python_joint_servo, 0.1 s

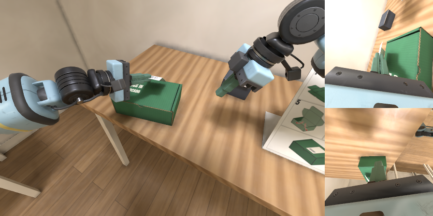R joints 120 49 -76 107 102 -82 -26, 507 -167 1032, 12 38 -92, -99 9 -9, 0. L joints 97 47 -72 114 -126 27 -53, 582 57 1027, 58 -76 -28, -33 9 -94, 0. Torso joints 395. Base. Head 1 47. Camera 198 1 1298, 68 1 -74, 1 -100 0
right.servo_j([2.087, 0.861, -1.318, 1.875, 1.772, -1.431, -0.458])
right.gripper.move(0.000)
left.servo_j([1.694, 0.823, -1.250, 1.993, -2.196, 0.471, -0.927])
left.gripper.move(0.000)
torso.move(0.395)
base.move(0.000, 0.000, 0.000)
head.move(0.010, 0.828)

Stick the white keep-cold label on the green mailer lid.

right.servo_j([2.094, 0.707, -1.346, 1.701, 1.763, -1.411, -0.432])
left.servo_j([1.699, 0.825, -1.252, 1.993, -2.187, 0.470, -0.931])
head.move(0.012, 0.829)
